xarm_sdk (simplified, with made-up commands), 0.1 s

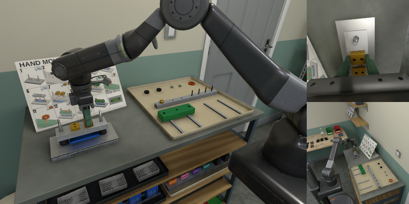R 512 519 100, 0 0 -100, -100 -1 0, 36. Base. Camera -113 575 499, 77 -42 -48, -46 -89 3
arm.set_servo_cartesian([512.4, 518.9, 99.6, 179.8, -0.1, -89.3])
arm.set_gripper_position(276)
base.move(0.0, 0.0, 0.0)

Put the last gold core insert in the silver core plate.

arm.set_servo_cartesian([511.7, 518.9, 91.5, 179.8, -0.1, -89.3])
arm.set_gripper_position(196)
base.move(-0.1, 0.0, 0.0)
